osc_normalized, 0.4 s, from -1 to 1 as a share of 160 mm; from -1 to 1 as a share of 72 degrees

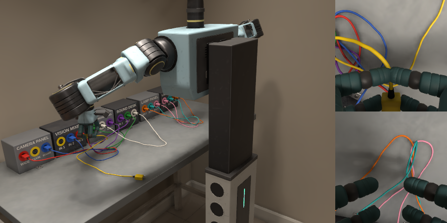R 330 -369 141, 0 0 -100, -25 97 0, 24, tips 19 -20 109, 19 20 109, -19 20 109, -19 -20 109. L 391 265 104, 0 0 -100, -56 83 0, 0, tips 19 4 106, 19 -6 107, -19 -15 108, -19 15 108. Base. Camera -644 978 641, 62 -71 -33, -77 -64 -4

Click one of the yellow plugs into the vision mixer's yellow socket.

[0.001, 0.002, 0.000, 0.000, 0.000, 0.000, 0.56, 0.000, 0.000, 0.000, 0.000, 0.000, 0.000, 0.000, 0.000, 0.000, 0.000, 0.000, 0.000, 0.321, 0.162, -0.184, 0.000, 0.001, -0.299, 1.00, 0.000, 0.000, 0.000, 0.000, 0.000, 0.000, 0.000, 0.000, 0.000, 0.000, 0.000, 0.000, 0.000, 0.000, 0.000]
